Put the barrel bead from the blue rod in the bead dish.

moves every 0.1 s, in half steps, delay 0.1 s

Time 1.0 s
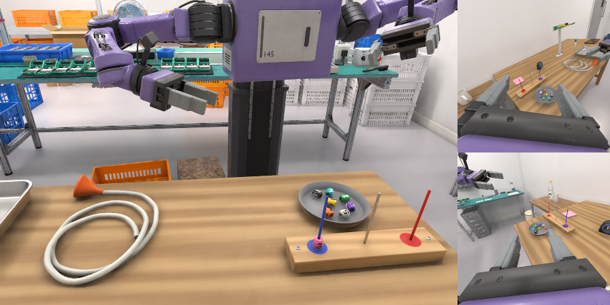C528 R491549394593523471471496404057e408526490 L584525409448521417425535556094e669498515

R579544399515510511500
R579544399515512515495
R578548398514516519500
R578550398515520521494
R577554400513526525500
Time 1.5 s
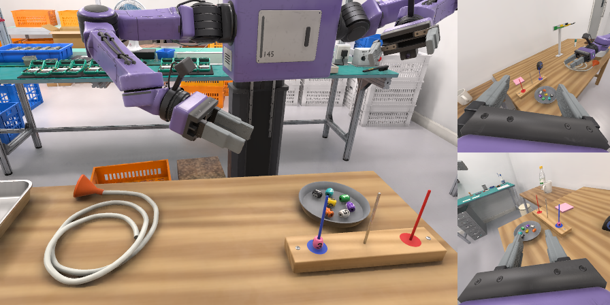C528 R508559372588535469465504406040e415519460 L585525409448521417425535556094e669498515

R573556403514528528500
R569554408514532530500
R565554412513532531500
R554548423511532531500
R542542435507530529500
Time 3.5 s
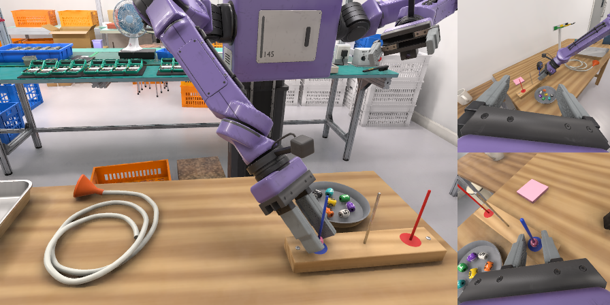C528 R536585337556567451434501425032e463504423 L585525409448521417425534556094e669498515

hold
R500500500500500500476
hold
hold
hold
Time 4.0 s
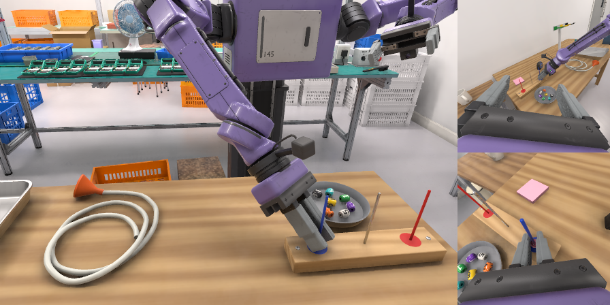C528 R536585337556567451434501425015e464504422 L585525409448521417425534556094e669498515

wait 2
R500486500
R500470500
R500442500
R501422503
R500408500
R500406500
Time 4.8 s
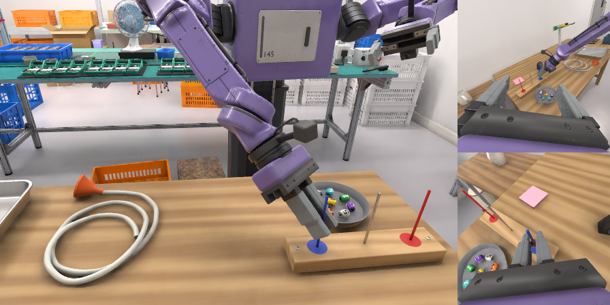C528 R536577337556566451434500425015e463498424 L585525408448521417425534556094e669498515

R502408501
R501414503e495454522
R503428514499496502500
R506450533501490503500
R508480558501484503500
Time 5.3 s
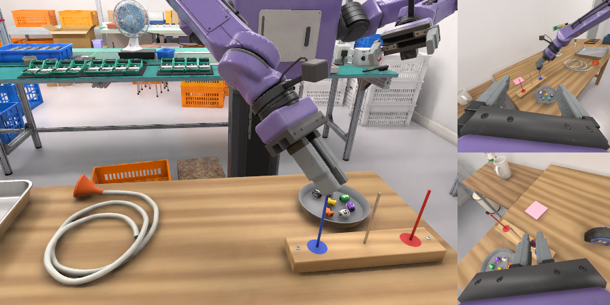C528 R536557338556567451434500425015e463486429 L585525409448521417425534556094e669498515

R512510581503478503500
R514540595505474504500
R515560599504472506500
R513578597504474506500
R512588590503476503500
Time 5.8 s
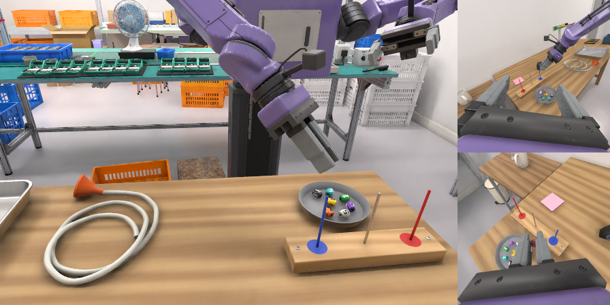C528 R539560355561569461446500416015e457483433 L585525409447521417425534556094e669498515

R510588574504482502500
R508580558502488501500
R505564539502492501500
R503546523
R502524512
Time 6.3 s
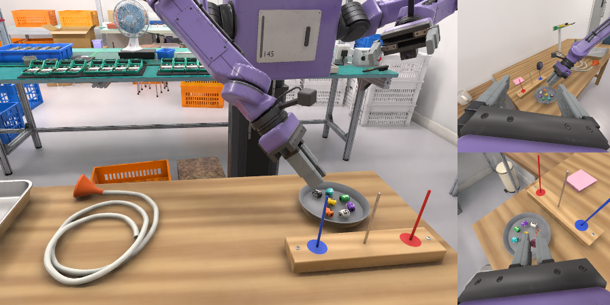C528 R541578370564571470458500409015e454490431 L584525409448521417425534556094e669498515

R500510504
hold
hold
R506516496
R511530494
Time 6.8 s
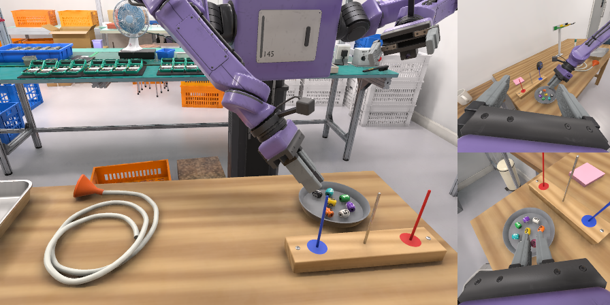C528 R541581371564571471458500409015e454491430 L585525409448521417425534556094e669498515

R514542493
R513540495
R508532497
R504522500
R500512500
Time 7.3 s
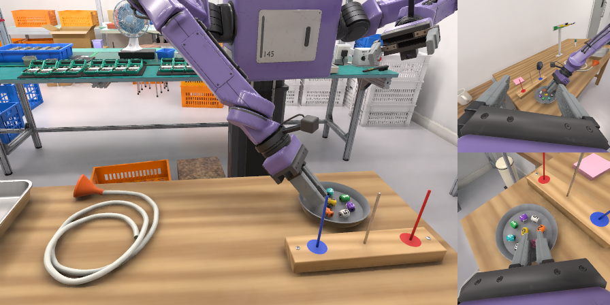C528 R544589370564571471458501409015e457497426 L585525409448521417425534556094e669498515

R500506500499500502510
R498502499500500500507
R500500500
R500498500500500500500
hold
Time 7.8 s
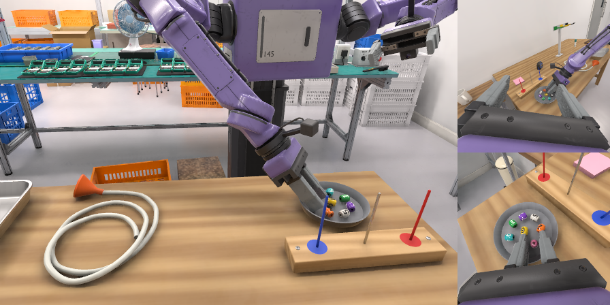C528 R544590370564571471458500409025e457498426 L585525409448521417425534556094e669498515

R500500500
hold
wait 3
R495484502
R489468506
R476442511e469462526
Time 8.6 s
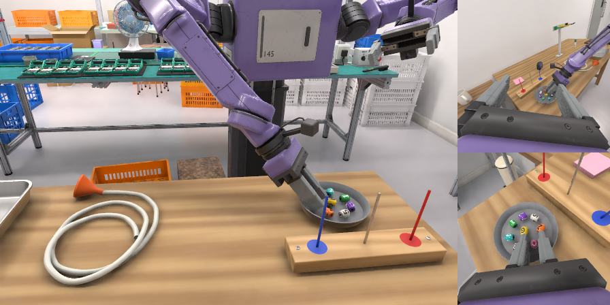C528 R544590370564571471459500409022e457497426 L585525409448521417425534556094e669498515

R462426519500500500540
R444412524500500500540
R433410530500500500540
R436422529500500500540
R447442523500500500532
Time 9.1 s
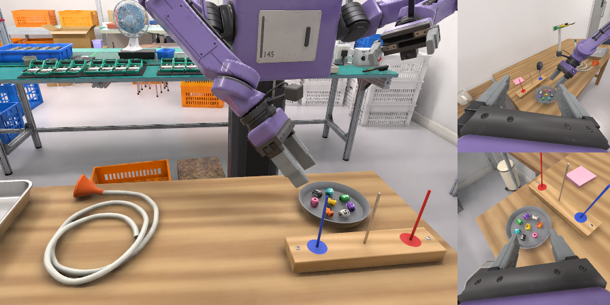C528 R535574374564571470458500409062e447487436 L585525409447521417425534556094e669498515

R468468515
hold
hold
hold
R500498500
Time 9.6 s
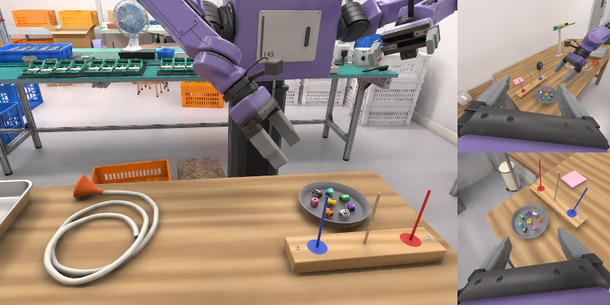C528 R528566378564571470458500409094e441483443 L585525409448521417425534556094e669498515

hold
hold
hold
hold
hold
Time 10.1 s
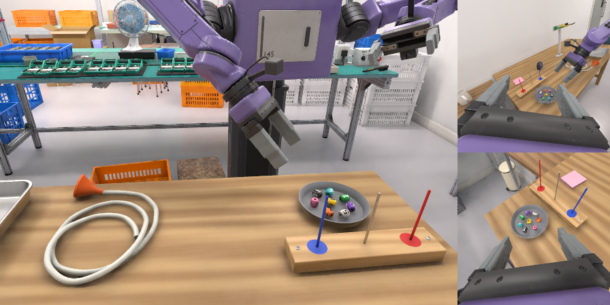C528 R528566378564571470458500409094e441482443 L585525409448521417425534556094e669498515

hold
hold
hold
hold
hold
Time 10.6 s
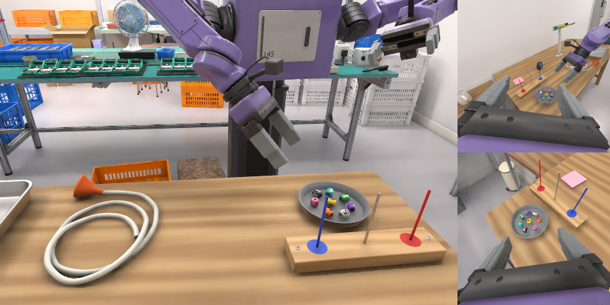C528 R528566378564571470458500409094e441482443 L585525409448521417425534556094e669498515

done
